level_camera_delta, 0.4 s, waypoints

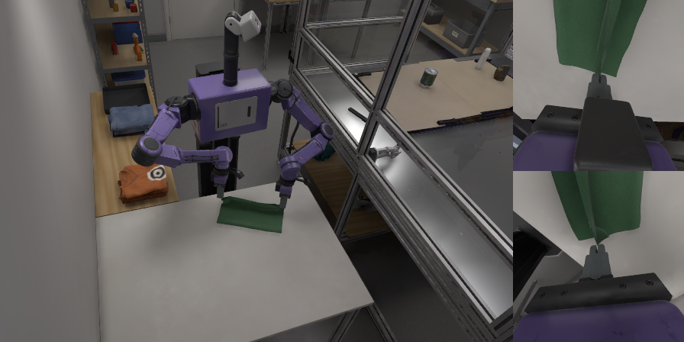R -70 1264 1113, -2 98 -21, -14 -21 -97, 2. L 214 1263 1072, -3 98 -20, 14 20 97, 2. Base. Camera 1329, 5 70 71, 100 -7 0

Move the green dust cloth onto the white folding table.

R502533525500500500498 L504533521500500500498 B500500500
